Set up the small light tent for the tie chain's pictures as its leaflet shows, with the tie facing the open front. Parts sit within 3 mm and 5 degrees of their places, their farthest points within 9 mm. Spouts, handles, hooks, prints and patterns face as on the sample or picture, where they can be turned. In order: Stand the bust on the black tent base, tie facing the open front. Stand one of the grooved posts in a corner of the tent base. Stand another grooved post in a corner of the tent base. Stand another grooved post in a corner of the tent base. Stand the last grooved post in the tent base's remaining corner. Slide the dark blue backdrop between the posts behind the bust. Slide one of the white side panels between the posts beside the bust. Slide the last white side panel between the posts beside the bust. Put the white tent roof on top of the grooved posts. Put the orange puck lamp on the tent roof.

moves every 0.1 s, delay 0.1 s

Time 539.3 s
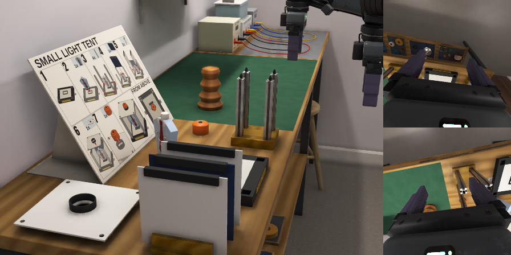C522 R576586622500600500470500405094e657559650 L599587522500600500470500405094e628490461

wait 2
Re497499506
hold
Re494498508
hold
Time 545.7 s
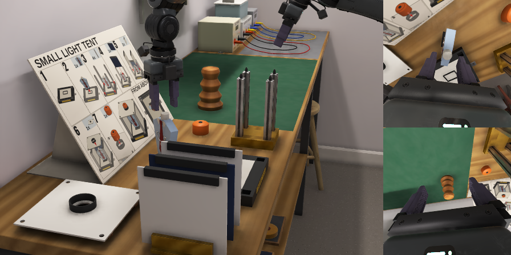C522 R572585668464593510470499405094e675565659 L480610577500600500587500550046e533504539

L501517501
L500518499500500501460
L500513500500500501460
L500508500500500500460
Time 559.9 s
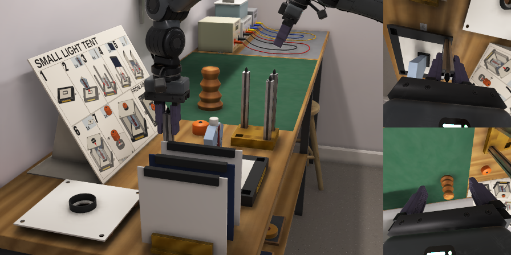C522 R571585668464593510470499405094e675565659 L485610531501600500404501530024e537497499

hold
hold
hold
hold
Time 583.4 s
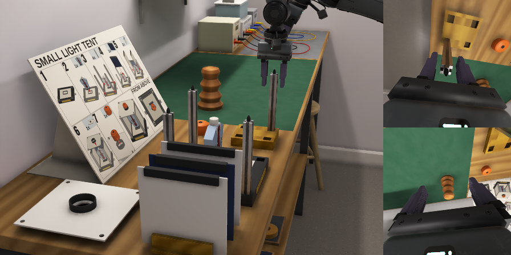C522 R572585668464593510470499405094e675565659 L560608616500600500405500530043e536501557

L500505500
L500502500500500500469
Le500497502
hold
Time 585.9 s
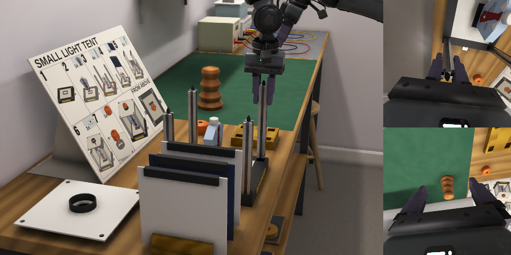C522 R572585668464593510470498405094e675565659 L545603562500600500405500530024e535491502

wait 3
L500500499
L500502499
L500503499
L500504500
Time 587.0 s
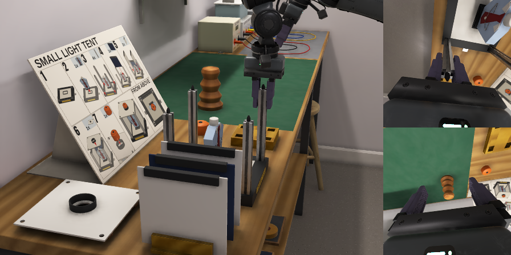C522 R572585668464593510470499405094e675565659 L545605562500600500405500530024e535492502

L500506500
L500507500
L500507499
L500507499
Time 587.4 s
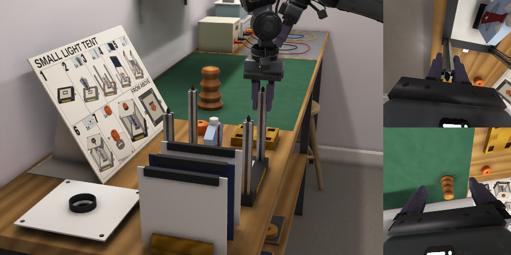C522 R572585668464593510470499405094e675565659 L545607562500600500405500530024e535494503

L501507499500500501500
L501507500500499502500
L501507500
L500507500
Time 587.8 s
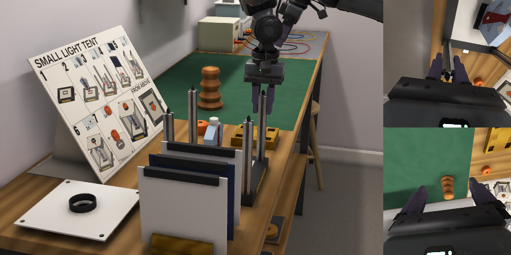C522 R572585668464593510470499405094e675565659 L545609562499600500405499530024e535495503

L500506499
hold
hold
L500503499
L500500499500500501519
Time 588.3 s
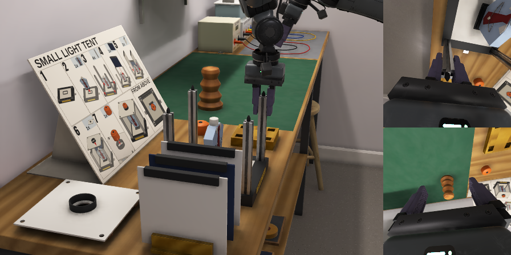C522 R571585668464593510470499405094e675565659 L545609562499600500404499530024e535496503

hold
hold
hold
hold
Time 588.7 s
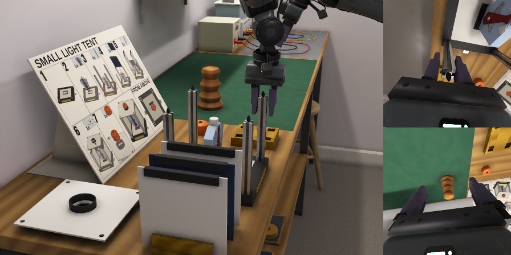C522 R572585668464593510470499405094e675565659 L545610561499600500405499530040e535496503

hold
L500498501
L500494500
L500488500
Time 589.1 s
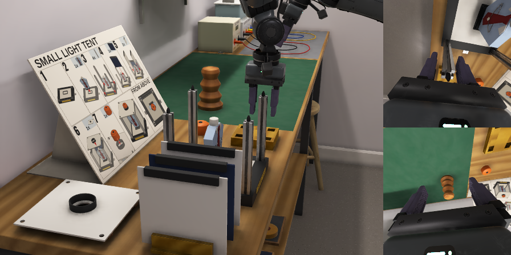C522 R572585668464593510470499405094e675565659 L545609562498600500405498530043e535495503

L500478500
L500470500
L500471500
L500476500
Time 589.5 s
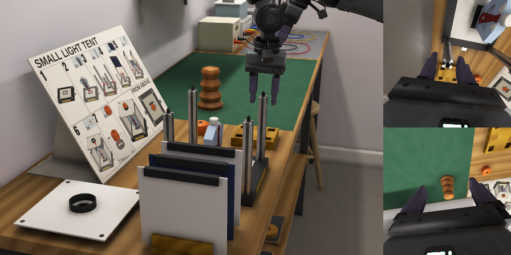C522 R572585668464593510470499405094e675565659 L545600561498600500405498530043e535490500

L501483500
L500490500
L500495501
hold
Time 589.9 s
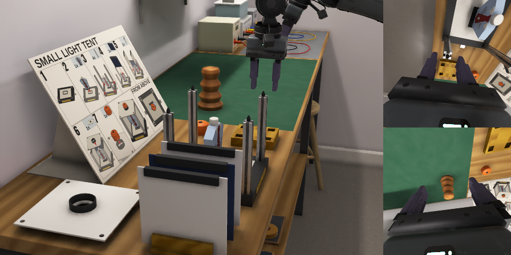C522 R572585668464593510470498405094e675565659 L545592562498600500405498530043e536486499

hold
hold
B498503500
B493513500
B486526500
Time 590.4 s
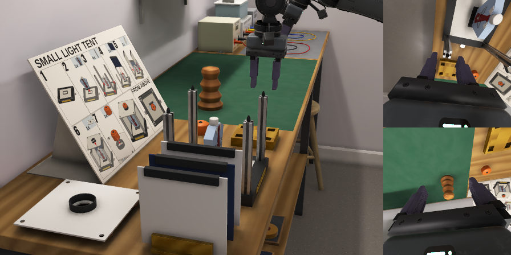C522 R572585667464593510470499405094e675565656 L545592561498600500405498530043e536486496

B480538500
B476546501
B474550501
B474550500
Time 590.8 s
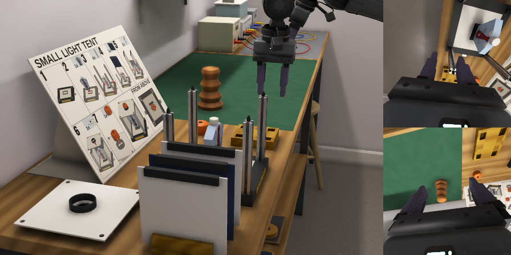C522 R575585648464593510470498405094e679565635 L549592541498600500404498529043e540486475

B476545500
B481535500
B488523500
B495510500
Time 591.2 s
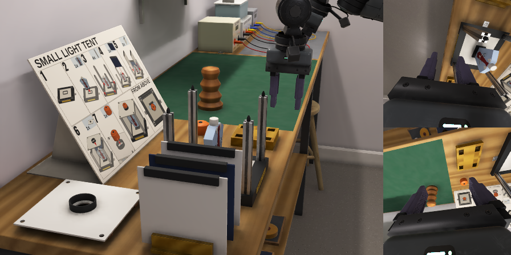C522 R579585627464593510470498405094e683565618 L553592521498600500404498529043e544486457

hold
hold
hold
hold
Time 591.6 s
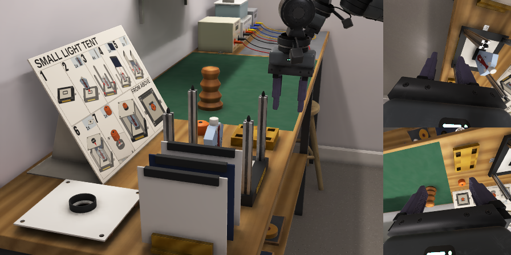C522 R579585626464593510470499405094e683565617 L553592520498600500404498529043e544486457

hold
hold
L495501493500497500500
L488502485500492500500
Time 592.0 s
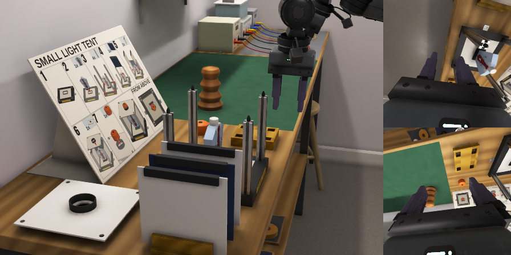C522 R579585626464593510470499405094e683565617 L553592520498600500404498529043e544486457

L481502475500485499500
L476503468500479499500
L474504465500474500500
L475504465500471499500e516499474
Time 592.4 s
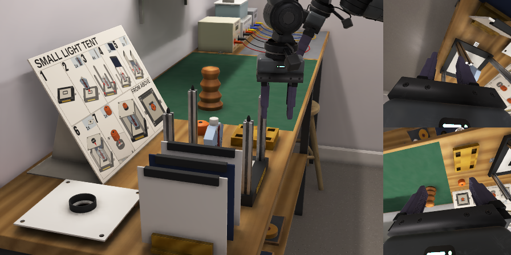C522 R579585626464593510470498405094e682565617 L542593506499600500400499498043e550486443

L474504468500470499500e513499481
L471503471500469500487e511501485
L470503474500468499500e508501489
L468504475501468499500
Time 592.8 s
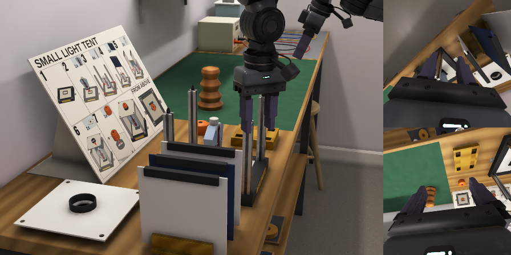C522 R579585626464593510470498405094e683565617 L530595493501600500412501452038e555486436

L465504478501469500500
L464504480500469500500
L461503483500470500500
L461504485501473500500
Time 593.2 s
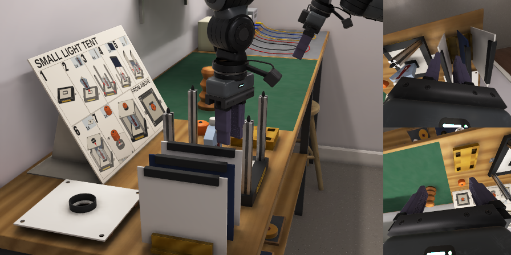C522 R579585626464593510470499405094e682565617 L516596485501600501439502421030e556488436

L463504486501478500500
L468505488500483500500
L477504492500488500500e492502512
L486503495500494500500
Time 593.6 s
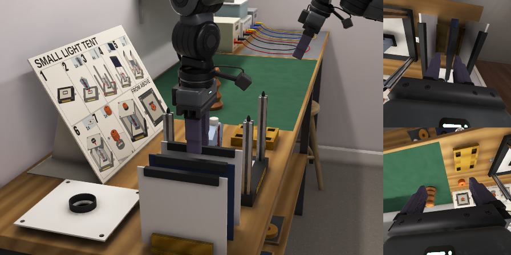C522 R579585626464593510470499405094e682565617 L501598480501600503467503406030e552491441

L493502497500498501500
hold
L501500500500500500500
hold
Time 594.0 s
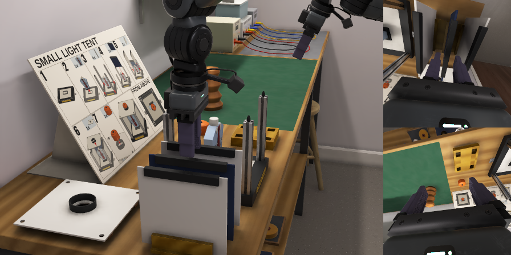C522 R579585626464593510470499405094e683565617 L499599479501600503470503405030e551491443

L500501500
L500506500
L501513501
L501522501
L501529501
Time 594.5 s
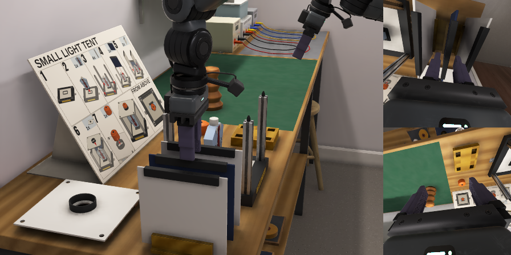C522 R579585626464593510470499405094e683565617 L499603479501600503470503405030e550494444

L501528501
L500522500500500500470
L499514500
L500508499
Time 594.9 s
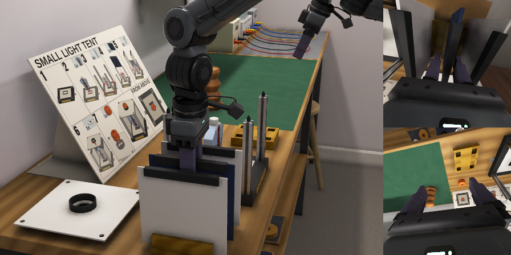C522 R579585626464593510470499405094e683565617 L499613479501600503470503405030e549499448

L500503500
L500501500
hold
hold
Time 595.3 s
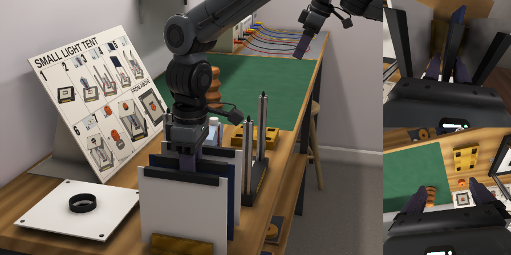C522 R579585626464593510470499405094e683565617 L499615479501600503470503405023e549500448

hold
hold
L500491500
L500481499e500486494
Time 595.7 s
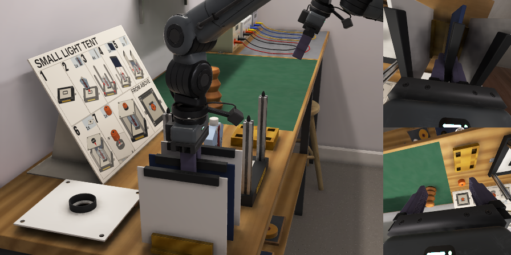C522 R579585626464593510470499405094e683565617 L499615479501600503470503405016e549500448

L499466498
L499455498500501500500
L499450499500506500500
L499451499500511500500
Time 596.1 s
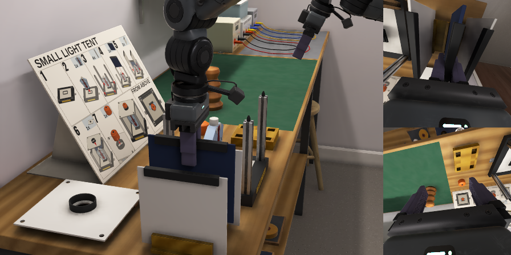C522 R579585626464593510470498405094e682565617 L499602478501600503469503405016e551492443

L499451499500515500500
L500453499499517500500e505475493
Re500500500 L499454502499518500500e502475498
L499456506500519499500
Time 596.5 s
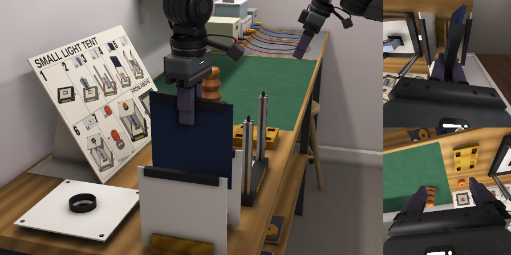C522 R579585626464593510470498405094e682566617 L498578478501600502447502415016e554479438

L499461517500520500500
L499469528499520500500e492477516
L499478537499521500500e488477524
L498486540500522500500
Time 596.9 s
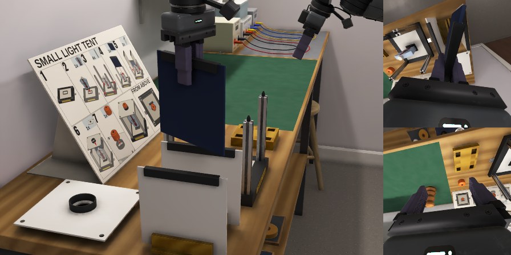C522 R579585626464593510470499405094e683565617 L498562487501600501424502435016e551470444

L499493542500522500500
L499496544500521500500
L498497544500521501500
L497497544500522501500e488493534
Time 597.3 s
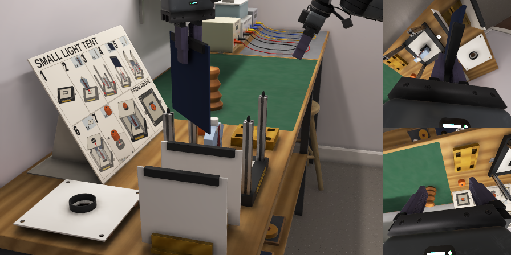C522 R579585626464593510470499405094e683565617 L498559506502600500407502463016e545468457

L496497544500521500500e489493537
L495497544500520501500e490495539
L495497545500520501500e492497540
L494497546500519501500e494497542
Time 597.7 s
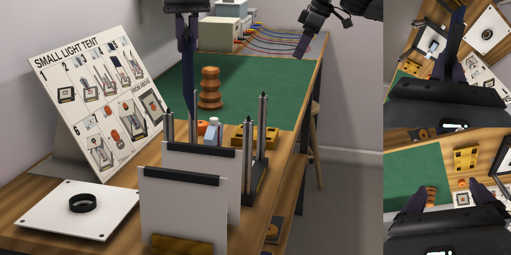C522 R579585626464593510470499405094e683565617 L497558523501600500400501491016e542466470

L494498546501518500500
L494499545501516500500
L494503540500513501500
L495506533500510501500
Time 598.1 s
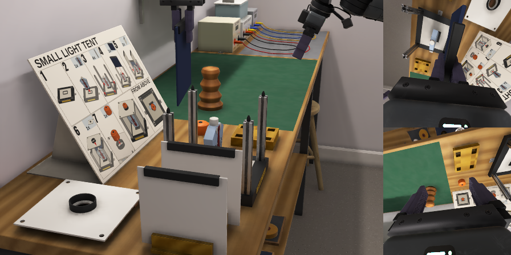C522 R579585626464593510470499405094e683565617 L494557543501600500402501518016e540466489

L496509521500507500500
L498509511500504500500
L499505504
hold
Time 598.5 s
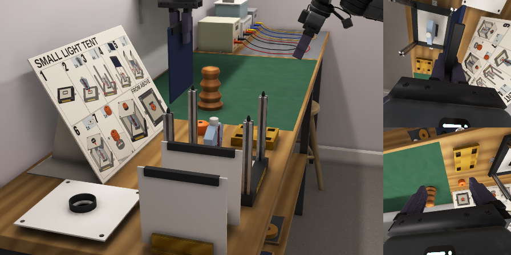C522 R579585626464593510470499405094e683565617 L493561553500600500405500530016e540469501

hold
hold
L499500499
L498501498
L499504498
